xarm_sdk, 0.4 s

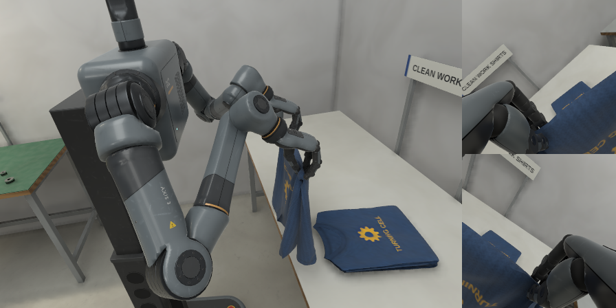R 438 -103 1241, 10 1 -99, 99 1 10, 2, tips 18 34 124, 24 53 126, 6 53 125, -13 48 121. L 441 100 1241, 11 0 -99, -99 1 -11, 5, tips 13 -32 124, 24 -53 126, 6 -54 125, -13 -50 122. Base. Camera 289 -697 1655, -5 86 -51, 99 -1 -11
right.set_servo_cartesian([437.8, -102.5, 1240.8, 174.1, -0.7, 90.4])
right.set_gripper_position(21)
right.move_thumb(18.4, 34.2, 124.0)
right.move_index(24.0, 53.4, 125.8)
right.move_middle(5.6, 52.6, 124.6)
right.move_ring(-12.6, 47.7, 121.3)
left.set_servo_cartesian([441.3, 99.8, 1241.4, -173.9, -0.2, -90.6])
left.set_gripper_position(41)
left.move_thumb(12.8, -32.4, 124.0)
left.move_index(24.0, -52.8, 125.6)
left.move_middle(5.6, -54.2, 125.3)
left.move_ring(-12.8, -49.8, 122.0)
base.move(0.0, 0.0, 0.0)

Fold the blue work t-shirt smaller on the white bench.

right.set_servo_cartesian([437.4, -105.0, 1241.2, 174.1, -0.8, 90.4])
right.set_gripper_position(0)
right.move_thumb(19.4, 55.0, 116.4)
right.move_index(23.0, 40.2, 119.7)
right.move_middle(5.6, 46.5, 121.6)
right.move_ring(-12.1, 47.1, 121.0)
left.set_servo_cartesian([441.4, 98.7, 1241.2, -173.9, -0.1, -90.5])
left.set_gripper_position(0)
left.move_thumb(19.4, -54.6, 116.4)
left.move_index(23.0, -40.3, 120.3)
left.move_middle(5.6, -46.7, 121.7)
left.move_ring(-12.2, -48.1, 120.4)
base.move(0.0, 0.0, 2.2)
